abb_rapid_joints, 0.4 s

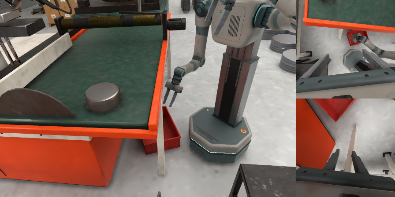R joints -7 5 -15 112 -4 -75 2, 503 -172 687, 50 2 -86, -23 97 -11, 47. L joints 106 38 -60 121 -65 99 58, 449 108 1314, 12 -29 -95, -56 -81 17, 128. Torso joints 773. Camera 1271 695 1612, -45 -66 -60, -79 61 -8
T_ROB_R: MoveAbsJ [-7.0,5.3,-14.9,112.4,-3.9,-74.7,1.5], vmax, fine, tool0;
T_ROB_R: g_MoveTo 47.0;
T_ROB_L: MoveAbsJ [105.8,37.7,-60.1,120.6,-64.6,99.0,58.4], vmax, fine, tool0;
T_ROB_L: g_MoveTo 128.0;
Set_torso [772.8];

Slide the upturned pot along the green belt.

T_ROB_R: MoveAbsJ [-6.2,5.6,-18.4,112.1,-6.4,-73.2,-0.8], vmax, fine, tool0;
T_ROB_R: g_MoveTo 55.0;
T_ROB_L: MoveAbsJ [106.3,37.7,-60.6,121.0,-66.0,98.6,60.7], vmax, fine, tool0;
T_ROB_L: g_MoveTo 124.0;
